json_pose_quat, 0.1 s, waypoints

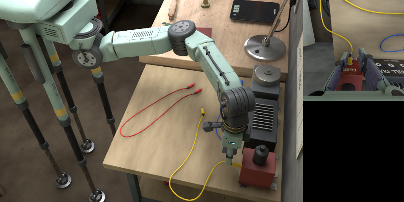R 819 -173 78, 0 0 -100, -20 98 0, 28. Base. Camera 910 -767 968, -34 59 -74, 90 43 -8
{"arm": {"position": [0.819, -0.173, 0.078], "rotation": [0.002, -0.102, 0.995, -0.001], "gripper": 0.028}, "base": [0.000, 0.000, 0.000]}

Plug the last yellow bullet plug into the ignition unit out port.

{"arm": {"position": [0.791, -0.142, 0.093], "rotation": [0.000, -0.220, 0.975, 0.000]}, "base": [0.000, 0.000, -0.001]}
